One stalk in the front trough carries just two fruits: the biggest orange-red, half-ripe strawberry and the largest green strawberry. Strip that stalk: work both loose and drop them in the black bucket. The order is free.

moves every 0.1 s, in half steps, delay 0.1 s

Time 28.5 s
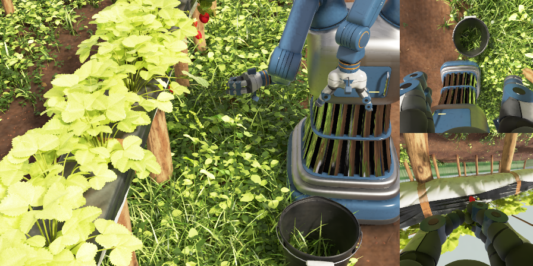C537 R512761654404506473525484405003t500487615i516510619m484515617e554711608 L592721565500600500401500515115t500572616i515429617m485429617e632613604

R558524415499476478500
R555524416499478478500
R555522416499478481500
R555522416499478481500
R556524414500478479500
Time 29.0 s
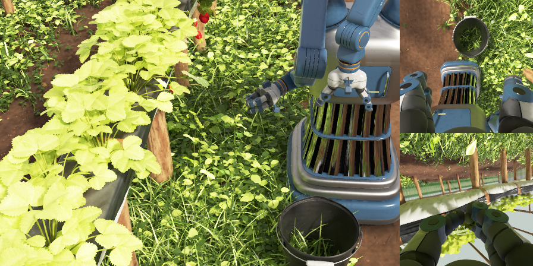C537 R528767631415523453542476413003t500487615i516510619m484515617e572705598 L591721565500600500401500515115t500572616i515429617m485429617e632613604

R556524414505478480500
R555522416505478480500i492495497m507493496
R555522416505480480500
R556524414506480481500e519454483
R555524416508480482500e506454485
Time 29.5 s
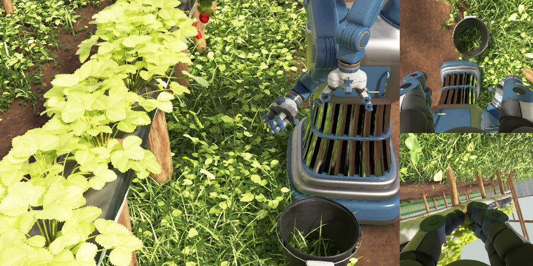C537 R544774607432540438554469421003t500487615i516510619m484515617e584693591 L592721565500600500401500515115t500572616i515429617m485429617e632613604

R552526417508480482500e507458488
R552532417508480482500e515464490
R551538419508480482500e510476494
R545550425509480480500e504490498
R541562432511480481500e502504501
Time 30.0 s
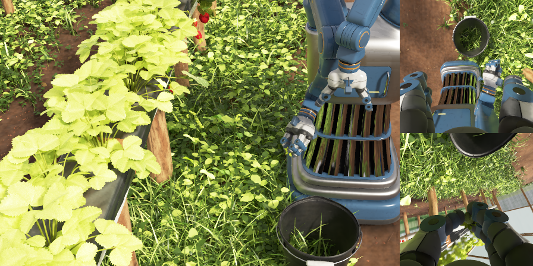C537 R560784582456557431563464431003t500487615i515510619m484515617e587683588 L592721565500600500401500515115t500572616i515429617m485429617e632613604

R535574439513482485500
R529580445513482485500m508493496
R527584449513482485500
R525588452514484487500
R522588453516484488500
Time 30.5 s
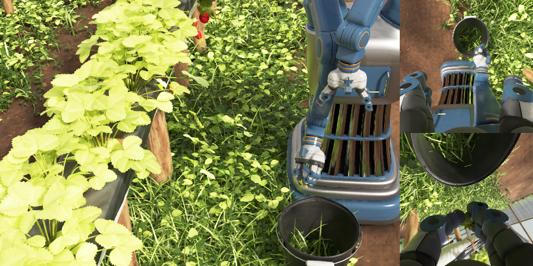C537 R568804566475569432569463437003t500487615i516510619m484515617e586690590 L592721565500600500401500515115t500572616i515429617m485429617e632613604

R521586455516484488500
R520580456513484489500
R520570461512486491500
R517554470510490494500e479552532
R519544483509492496500e444548537
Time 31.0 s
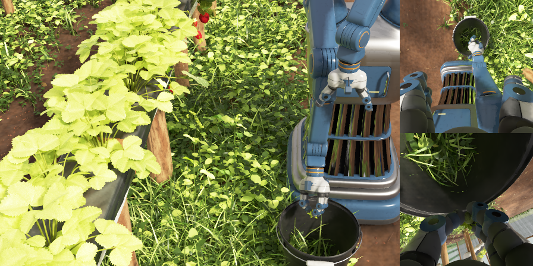C537 R575829553493580440574465443003t500487615i516510619m484515617e581710600 L592721565500600500401500515115t500572616i515429617m485429617e632613604

R509526484e426538536
R495506485e453518522
Re484504507
R500498500
hold
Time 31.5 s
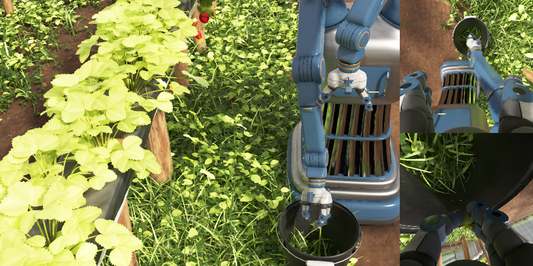C537 R576833550495582443575465444003t500487615i516510619m484515617e572716605 L592721565500600500401500515115t500572616i515429617m485429617e632613604

hold
Rt500505497i495495497m505493496
Rt500502499i498498499m502497499
Rt500499500i500501499m500501500
Rt500499500i500503498
Rt500498500i499505500m501502500
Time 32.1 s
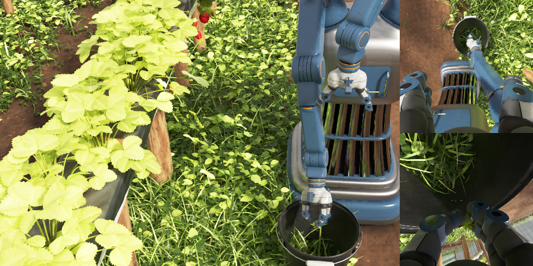C537 R576833550495582443575465444004t500486615i516510619m484516618e572716605 L592721565500600500401500515115t500572616i515429617m485429617e632613604

Rt500497500i499504500m501502500
Rt500494500i499508500m501505500
Rt500488500i499513499m501511499
Rt500488501i499513500m501510500
Ri500510500m500507500
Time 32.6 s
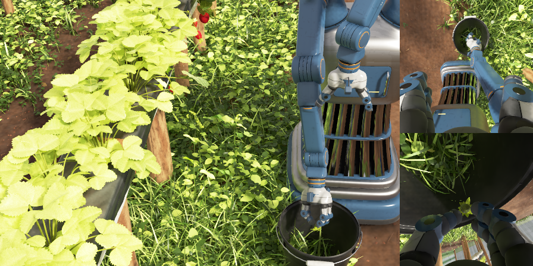C537 R576833550495582443575465444020t500478615i516520617m484523617e572716605 L592721565500600500401500515115t500572616i515429617m485429617e632613604

Ri500506500
Rt500498500m500501500
hold
hold
hold
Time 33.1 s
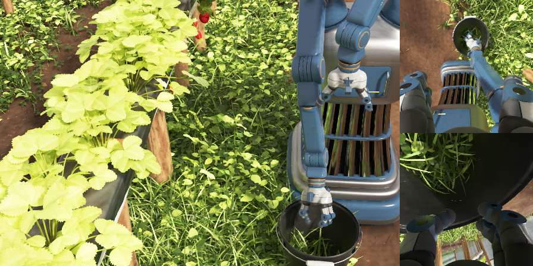C537 R576833550495582443575465444033t500471616i515527617m485527617e572716605 L592721565500600500401500515115t500572616i515429617m485429617e632613604

hold
hold
R489478503t500495500i500505500m500505500
R477454508t500489500i500510500m500511500
R470436508t500484500i500515500m500516500
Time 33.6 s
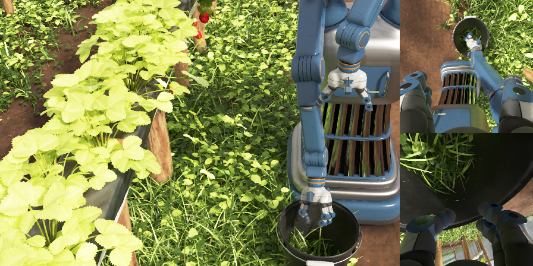C537 R574830551495582443575465444037t500469616i515529617m485529617e568710602 L592721565500600500401500515115t500572616i515429617m485429617e632613604

R465426510t500482500i500518500m500519500
R462420510t500481500i500520500m500520500
R461422512t500480500i500521500m500520500
R465428510t500481500i500521500m500520500
R467436509t500482499i500519499m500519499
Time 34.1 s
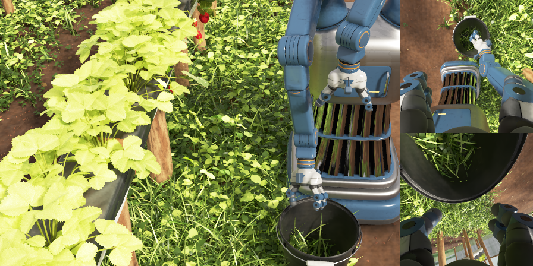C537 R564809554495582443575465444088t500444617i515554618m485554618e556687595 L592721565500600500401500515115t500572616i515429617m485429617e632613604

R474446508t500489499m500513499
R480458507i500507499
R489478503t500497500
R496494500
hold
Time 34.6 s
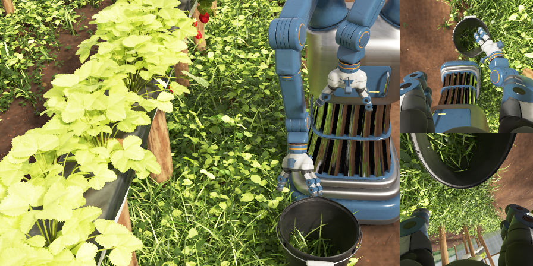C537 R559798556495582443575465444114t500430616i515570617m485570617e552678594 L592721565500600500401500515115t500572616i515429617m485429617e632613604

hold
hold
hold
hold
hold
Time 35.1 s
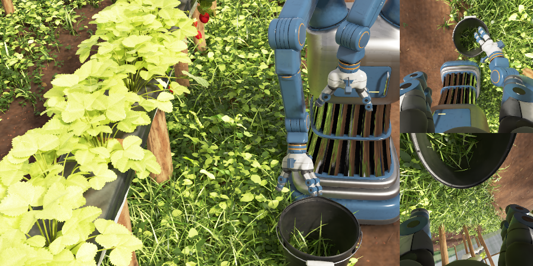C537 R559799555495582443575465444114t500428616i515571617m485571617e551678594 L592721565500600500401500515115t500572616i515429617m485429617e632613604

hold
hold
hold
hold
hold
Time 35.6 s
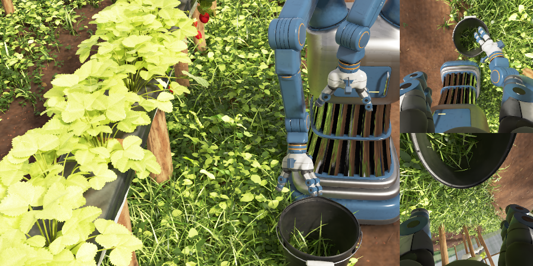C537 R559799555495582443575465444114t500429616i515571617m485571617e551678594 L592721565500600500401500515115t500572616i515429617m485429617e632613604

done
